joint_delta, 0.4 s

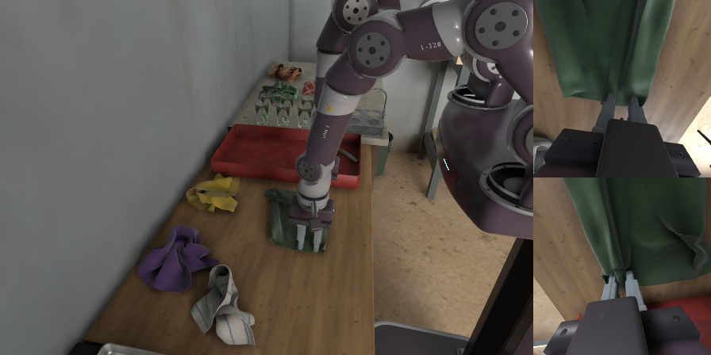R joints -9 65 3 110 -3 1 -79, 409 -131 795, 1 0 -100, 100 4 1, 16. L joints -19 38 58 69 -1 15 -67, 400 71 797, 1 0 -100, -100 -4 -1, 26. Torso joints 774. Base. Camera 319 734 1419, 22 -81 -55, -97 -26 -2

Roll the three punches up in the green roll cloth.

R500502497507515497486491 B500500500
